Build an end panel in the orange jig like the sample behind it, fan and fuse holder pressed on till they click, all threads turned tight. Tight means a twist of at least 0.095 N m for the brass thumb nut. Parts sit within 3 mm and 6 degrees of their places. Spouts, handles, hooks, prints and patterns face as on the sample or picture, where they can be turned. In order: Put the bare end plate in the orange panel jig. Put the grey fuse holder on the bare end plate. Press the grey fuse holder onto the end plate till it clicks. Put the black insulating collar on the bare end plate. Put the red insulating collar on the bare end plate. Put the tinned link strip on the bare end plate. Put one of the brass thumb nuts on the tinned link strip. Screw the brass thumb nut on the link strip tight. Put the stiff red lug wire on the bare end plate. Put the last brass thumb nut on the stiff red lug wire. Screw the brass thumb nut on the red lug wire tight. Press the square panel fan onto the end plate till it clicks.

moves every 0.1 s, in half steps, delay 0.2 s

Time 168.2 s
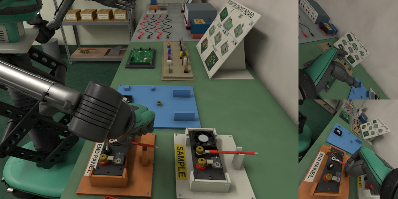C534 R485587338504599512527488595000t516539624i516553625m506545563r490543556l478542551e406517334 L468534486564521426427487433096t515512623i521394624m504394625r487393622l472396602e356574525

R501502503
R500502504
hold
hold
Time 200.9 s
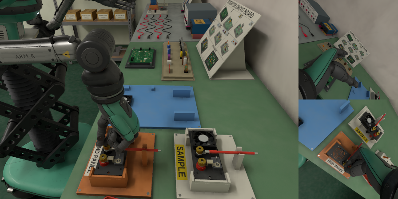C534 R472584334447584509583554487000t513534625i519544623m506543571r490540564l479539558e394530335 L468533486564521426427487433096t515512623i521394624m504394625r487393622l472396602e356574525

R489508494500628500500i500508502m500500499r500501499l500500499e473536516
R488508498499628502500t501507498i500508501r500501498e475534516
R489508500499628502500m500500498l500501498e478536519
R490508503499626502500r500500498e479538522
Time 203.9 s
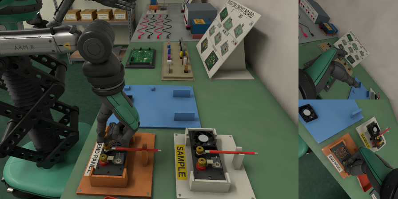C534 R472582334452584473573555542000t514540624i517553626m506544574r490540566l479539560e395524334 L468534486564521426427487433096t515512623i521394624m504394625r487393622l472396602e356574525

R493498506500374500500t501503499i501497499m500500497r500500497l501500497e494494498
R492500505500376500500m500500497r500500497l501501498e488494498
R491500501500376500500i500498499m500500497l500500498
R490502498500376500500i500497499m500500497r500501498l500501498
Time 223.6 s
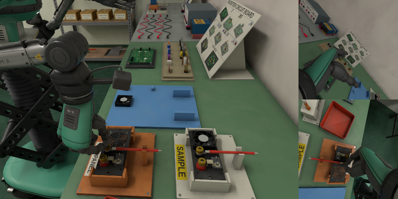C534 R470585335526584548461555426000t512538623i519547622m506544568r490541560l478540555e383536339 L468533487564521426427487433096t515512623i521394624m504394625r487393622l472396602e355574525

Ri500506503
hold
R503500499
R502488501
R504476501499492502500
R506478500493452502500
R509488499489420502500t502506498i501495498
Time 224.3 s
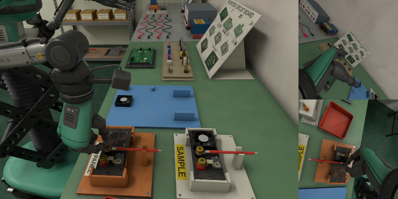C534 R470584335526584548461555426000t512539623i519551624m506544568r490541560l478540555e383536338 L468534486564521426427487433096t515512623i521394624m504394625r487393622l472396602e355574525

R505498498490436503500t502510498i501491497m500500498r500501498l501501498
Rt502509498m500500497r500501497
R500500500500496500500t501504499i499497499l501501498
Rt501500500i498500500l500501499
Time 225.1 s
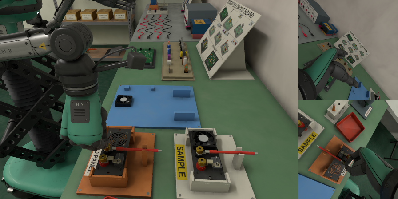C534 R471582335501587549498549413000t512541623i520552625m506544565r490542558l479541552e385531336 L468533486564521426427487433096t515512623i521394624m504394625r487393622l472396602e355574525

R506498502484384492500i499512501m500500506l500499502e481484495
R503498503487382489500t500495500i498506500m500500504r500500504l500500502
R502498505490382488500t501499501i498501500l500500502
R502498507493382485500t501501500i498499499l500500502e473498503
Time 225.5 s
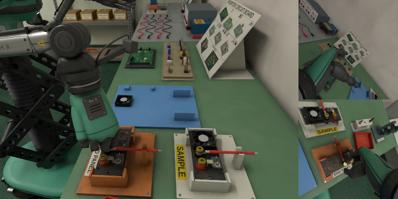C534 R471582334473592529563539433012t513528624i518565626m506544573r490540564l479540556e382528335 L468534486564521426427487433096t515512623i521394624m504394625r487393622l472396602e356574525

R500498506496382483500l500500502
R499500504500382483500i499499500
R497500501503382482500t500501500
R497500501506382483500
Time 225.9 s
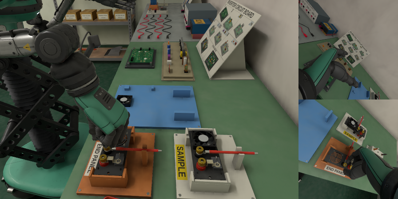C534 R471582335471596500596529501011t514529624i516565625m506544574r490541566l479539559e378528336 L468533486564521426427487433096t515512623i521394624m504394625r487393622l472396602e356574525

R497498501510382485500
R497498501513382488500i499500500
R497498501514382490500e564476488
R497498501515382493500
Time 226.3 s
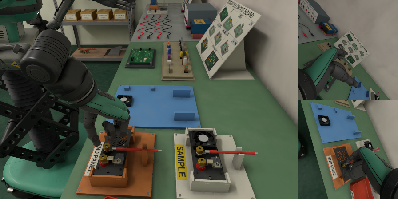C534 R471582335489599488566517573010t514529624i516565626m506544574r490541566l478539559e383529335 L468534486564521426427487433096t515512623i521394624m504394625r487393622l472396602e356574525

R498500499516380497500
R501500498516380502500t501501501
R501498498514392503500e608418502
R500496496508434501500
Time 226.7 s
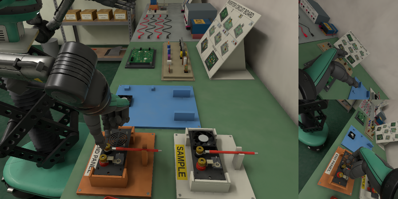C534 R471582335501600495490505599010t514530624i515565626m506544574r490541566l478539559e402520333 L468533486564521426427487433096t515512623i521394624m504394625r487393622l472396602e355574525

R497498497504474501500
hold
hold
hold
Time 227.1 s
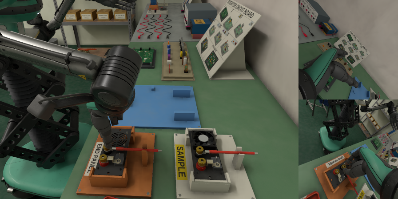C534 R471581335500600501452499587009t515530625i515565626m506544574r490541566l478539559e410511334 L468534486564521426427487433096t515512623i521394624m504394625r487393622l472396602e356574525

Rt500500499
Rt500498500i500502501m500500502
Rt499488502i500514502m499500513
Rt499474502i502526502m498516537
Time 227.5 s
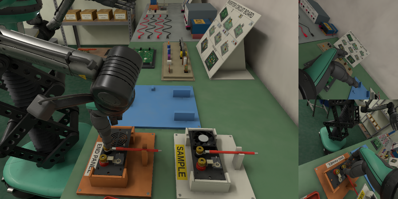C534 R471581335500600501452499588009t515531625i515565626m506544574r490541566l478539559e410511334 L468534486564521426427487433096t515512623i521394624m504394625r487393622l472396602e356574525

Rt500464499i505532499m497540547
Rt501469497i508528496m499555535
Rt501481496m502548514
Rm503528502
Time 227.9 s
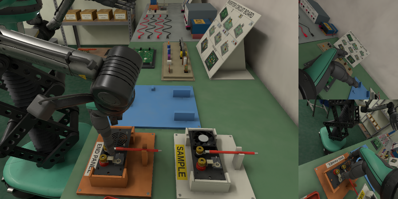C534 R471581335500600501452499588066t514501626i518595627m504568619r490541566l478539559e410511334 L468534486564521426427487433096t515512623i521394624m504394625r487393622l472396602e356574525

hold
Ri501500500
hold
Rt500508502i500492502m500497500
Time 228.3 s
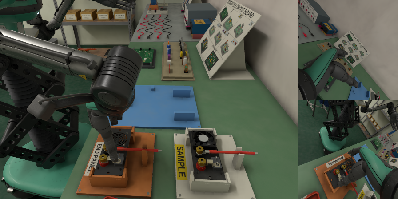C534 R471581335500600501452499588096t515488623i523607624m506606626r490541566l478539559e410511334 L468534486564521426427487433096t515512623i521394624m504394625r487393622l472396602e356574525

Rt500513502i500487502m500491500
Rt500516501i500485501m500488500
Rt500512500i500489500m500489500
Rt500509500i500490500m500489500
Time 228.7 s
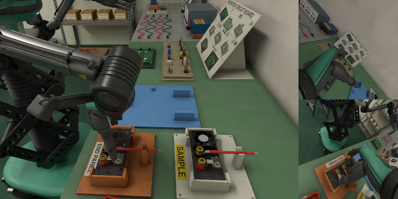C534 R471581335500600501452499588086t515497625i524596626m506601626r490541566l478539559e410511334 L468534486564521426427487433096t515512623i521394624m504394625r487393622l472396602e356574525

Rt500511500i500489500m500489500
Rt500513500i500489500m500488500
Rt500511500i500489500m500488500
Rt500509500i500488500m500488500
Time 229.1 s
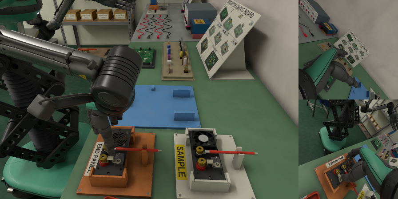C534 R471581335500600501452499588054t515514625i524580626m506584626r490541566l478539559e410511334 L468534486564521426427487433096t515512623i521394624m504394625r487393622l472396602e356574525

Rt500509500i500487500m500487500
Rt500510500i500493500m500487500
Rt500504500i500495500m500494500
Rt500505499m500495499
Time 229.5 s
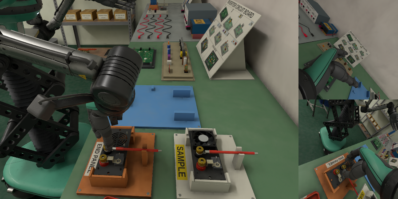C534 R471581335500600501452499588027t515525625i524566626m506568626r490541566l478539559e410511334 L468534486564521426427487433096t515512623i521394624m504394625r487393622l472396602e356574525

Rt500505499i500495499m500497499
Rt500502500i500499500m500498500
Rt500503499i500498499m500498499
Rt500499500i500501500m500501500
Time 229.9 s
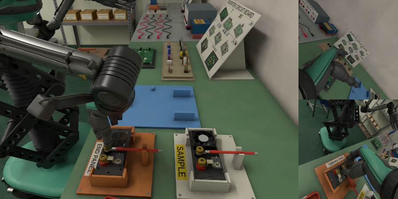C534 R471581335500600501452499588018t515530624i524563625m506564625r490541566l478539559e410511334 L468534486564521426427487433096t515512623i521394624m504394625r487393622l472396602e356574525

Ri500501500
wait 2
R500498500500492500500
R500498500500484500500
R502498501500480500500
R501500498500482500500
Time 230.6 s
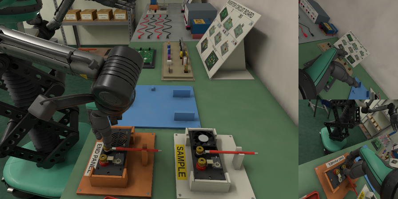C534 R471581335500600501447499585019t515530624i524563625m506564625r490541566l478539559e412510334 L468534486564521426427487433096t515512623i521394624m504394625r487393622l472396602e356574525

R501498498500488500500
hold
hold
hold
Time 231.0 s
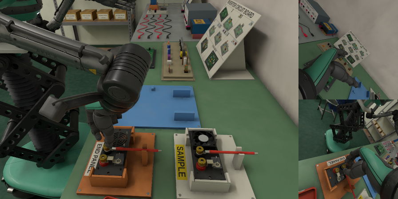C534 R471581334500600501440499580019t515530624i524563625m506564625r490541566l478539559e414507335 L468534486564521426427487433096t515512623i521394624m504394625r487393622l472396602e356574525

hold
R499510502
R499518502
R500520500
R501518498
R501516498
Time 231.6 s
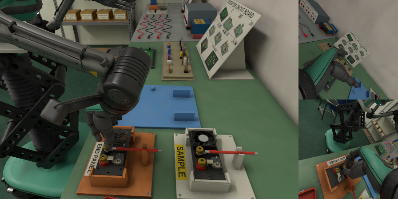C534 R471584335500600501440499580019t515530624i524564625m506564625r490541566l478539559e416505336 L468534486564521426427487433096t515512623i521394624m504394625r487393622l472396602e356574525

R500512500
R499506502
hold
R500500500
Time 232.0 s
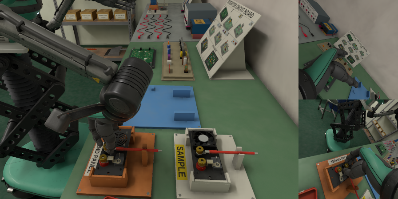C534 R471587334500600501440499580019t515530624i524564625m506564625r490541566l478539559e419503337 L468534486564521426427487433096t515512623i521394624m504394625r487393622l472396602e356574525

hold
hold
Rt500502500i500497500m500498500
Rt500504500i500495500m500495500
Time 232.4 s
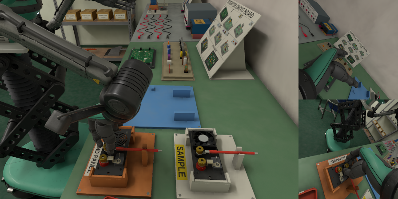C534 R471587334500600501440499580019t515530624i524563625m506564625r490541566l478539559e419503337 L468534486564521426427487433096t515512623i521394624m504394625r487393622l472396602e356574525

Ri500495500
Rt500504500i500495500m500495500
Rt500503500i500495500m500495500
Rt500499500i500499500m500495500
Rt500508497i499496498m500497498
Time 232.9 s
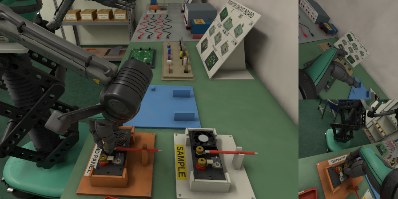C534 R471587334500600501440499580011t515533624i524559626m506559625r490541566l478539559e419503337 L468534486564521426427487433096t515512623i521394624m504394625r487393622l472396602e356574525

Rt502518493i498492496m499493495r500500497l500500498
Rt502522492i498490496m499492495l501500497
Rt502520493
Ri498490496m500491496r500500497l501501498
Rl501500498
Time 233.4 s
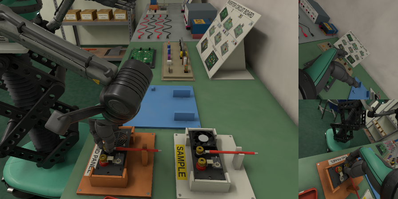C534 R471587334500600501440499580006t515536623i524557625m506557624r490541563l479539557e419503337 L468534486564521426427487433096t515512623i521394624m504394625r487393622l472396602e356574525

Rt503519492i498489496r500500497l500500498
R500498500500502500500t503520492m499490495r500500497l500500498
R500500500500512500500t503521492i497489496l500500498
R500500500500526500500m499489495r499501497l500501498
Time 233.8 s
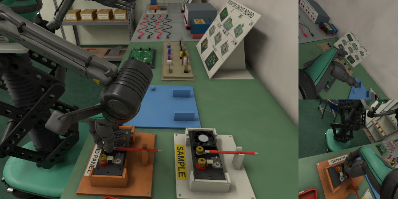C534 R471587334500600501440499580006t515536623i524556625m507558625r491540560l479540554e419503337 L468534486564521426427487433096t515512623i521394624m504394625r487393622l472396602e356574525

R500500500501534498500t503521491i497489495l500501498
R499500502501536498500
R499500502500536500500
R500500500499536502500r500501499l500501499
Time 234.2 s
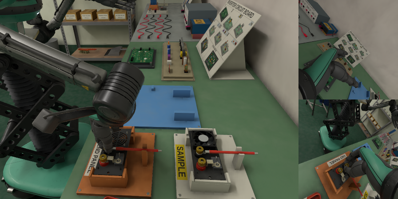C534 R471587335501600501458499591005t515536623i524556625m506557625r490541557l478541552e411511334 L468534486564521426427487433096t515512623i521394624m504394625r487393622l472396602e356574525

R500500500500536500500
R500500500500536500500
R498500499500536500500
R498500499498534499500e465518497
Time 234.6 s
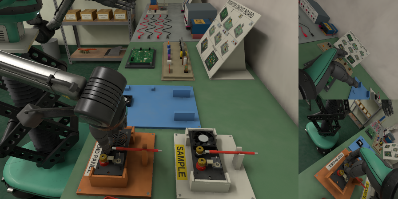C534 R471587335500600501482499598005t515536623i524556625m506557625r490542556l478542551e404518333 L468534486564521426427487433096t515512623i521394624m504394625r487393622l472396602e356574525

R500500500498534499500
R500498500500536500500
R500500500500536500500
R500500500500534500500
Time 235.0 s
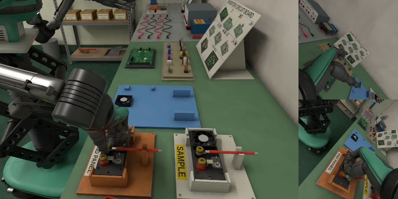C534 R471587334500600500507500600005t515537623i524556625m506558625r490542556l478542551e396522333 L468534486564521426427487433096t515512623i521394624m504394625r487393622l472396602e356574525

R500498500500522500500
hold
hold
R500500500t506521491i497489496m499488493r500501500
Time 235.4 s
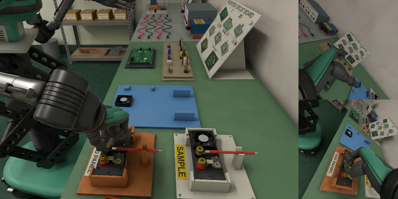C534 R471587334500600500523500597006t513537623i524556625m506558625r490542556l478542551e392525334 L468534486564521426427487433096t515512623i521394624m504394625r487393622l472396602e356574525

Rt506518493i498491497m499490495
Rt506512496i498494498m499493496
R500500500500494500500t505508498i499495499m500494498r500501499
R502500501500464500500t504506499i499497499m500496499
R502500501500430500500t503504499i499497499m500497499e574458496
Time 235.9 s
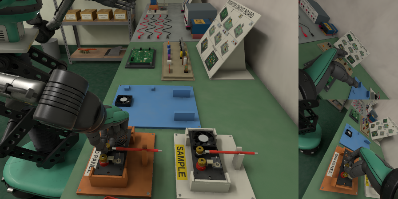C534 R471587334500600500523500597006t514536623i524556625m506558625r490543556l478542551e392525334 L468534486564521426427487433096t515512623i521394624m504394625r487393622l472396602e356574525

R502500501500410500500t503503499i499498499r500499501l501500501
R502500501500404500500t501502499i499498499m500499499r500499503l501499502
R500498500500404500500t499502499i499498499m500501500r500499504l501499503e606394520
R500496496500412500500t497501500r500499503l500499503
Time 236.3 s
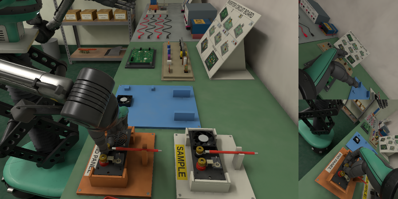C534 R472587335500600501474499597008t518534624i524557625m506556624r490543556l478542551e409514334 L468534486564521426427487433096t515512623i521394624m504394625r487393622l472396602e356574525

R498500499500444500500t496501500i500498499r500499503l500499503
R499500502500476500500t496500500r500499503
Rl501499502
Rm501501501
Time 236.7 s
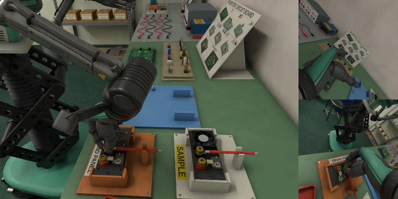C534 R471587335500600501431500573009t517534624i524559625m506558624r490541561l478540555e422500338 L469534487564521426427487433096t515512623i521394624m504394625r487393622l472396602e356575525

Rr500500501l500500501
Rt499501500r500500501l500500501
R500500500t500505499i499496499m500498499
R500500500t500511497i498493498m499495498r500500499l500500499
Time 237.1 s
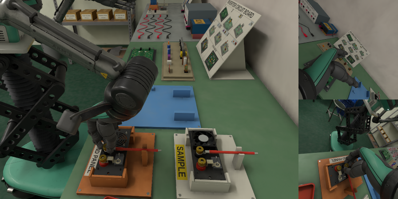C534 R471587334500600501431499572010t515534624i524558625m507558625r490541563l479540557e422500338 L468533486564521426427487433096t515512623i521394624m504394625r487393622l472396602e356575525

Rt501517494i498490497m499493497r500500497l500500498
Rt501518493i498490496m499493496l501501498
Rt501518493i498489496m500493497r500500497l501501498
Rr500500497l501501498
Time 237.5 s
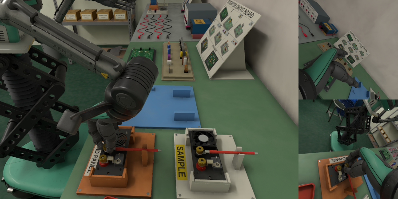C534 R471587334500600501431499572007t516535624i524558625m506557624r490541562l478540556e423499338 L468534486564521426427487433096t515512623i521394624m504394625r487393622l472396602e356575525

Rl500500498
Rt500517494r499501498l500500498
hold
R500500500500508500500
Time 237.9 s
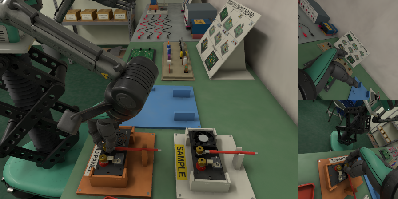C534 R471587334500600501431499572006t516536624i524557625m506556624r490541558l479540553e423499338 L468534486564521426427487433096t515512623i521394624m504394625r487393622l472396602e356575525

R500500500500524500500t500518493i498489496r500501498l500501499
R500500500500536500500i498488496m500493497
R500500500500540500500t501519493r500501499l500501499e446556478
R500500500500540500500m499491496e441572482
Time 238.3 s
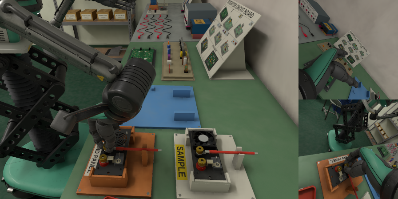C534 R471587334500600501441499581006t514536624i524556625m506557625r490542556l478541551e419502337 L468534486564521426427487433096t515512623i521394624m504394625r487393622l472396602e356575525

R500500500500540500500t503520492
R500500500500540500500t505521491m499490495
R498500499500540500500t506522490i497489495m500489494
R500500500500540500500t506522491
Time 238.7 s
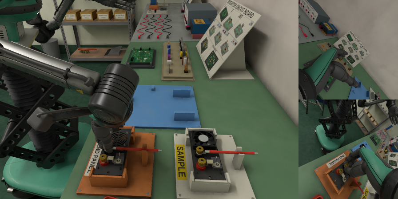C534 R471587334500600501466499594005t512537623i525555625m506557625r490543556l478542551e408515334 L468533486564521426427487433096t515512623i521394624m504394625r487393622l472396602e356574525

R500500500498542499500t506522491
R500500500498542499500e460524498
R500500500500540500500
R500500500500540500500
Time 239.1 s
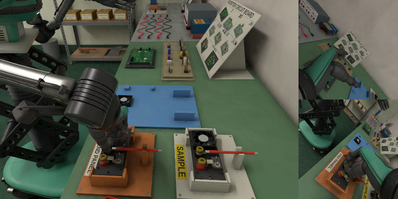C534 R471587334500600500495500600005t512537623i525555625m507557625r490543556l478542551e400522334 L468534486564521426427487433096t515512623i521394624m504394625r487393622l472396602e356574525

R500500500500540500500t508523491
R500500500501532498500
R500500500
R500500500500504500500
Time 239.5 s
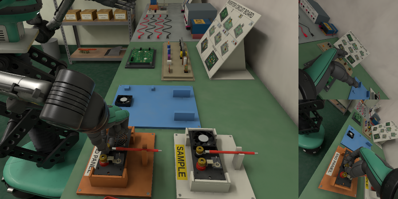C534 R471587334500600501521499598004t512537623i525554625m507558625r490543556l478542551e392526334 L468534486564521426427487433096t515512623i521394624m504394625r487393622l472396602e356574525

hold
Rt510523490i496489495m499487494
Rt510516494i497492497m499491496
Rt510512496i498494498m499493497
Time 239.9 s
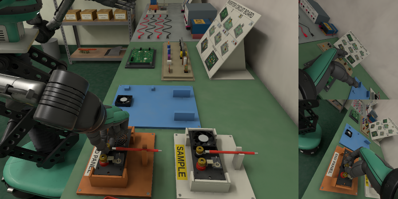C534 R471587334500600501522499597005t512537623i524555625m507558625r490543556l478542551e392526334 L468534486564521426427487433096t515512623i521394624m504394625r487393622l472396602e356574525

R500500500500482500500t508508497i498496498m499495498
R502500501500446500500t506506499i498496499m499496499e553466494
R502500501500416500500t505504499i499497499m500497499
R504500501500406500500t503503499i500497499m500498499r500500501l501499501
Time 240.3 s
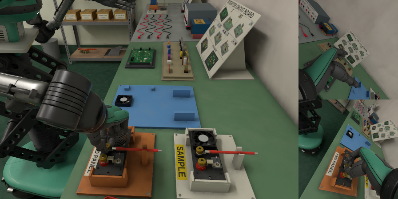C534 R471587335500600501514499599006t514536623i524556625m506558625r490543556l478542551e393526334 L468533486564521426427487433096t515512623i521394624m504394625r487393622l472396602e356574525

R502498501500406500500t501503499i500497499m501500500r500499503l501499502e601402510
R499496497498410499500t499503499i499497499r500499504l501499503
R499498497498426499500t498502500i499497499m500502501l500499503
R500500500500460500500t497502500r500499503l500499503
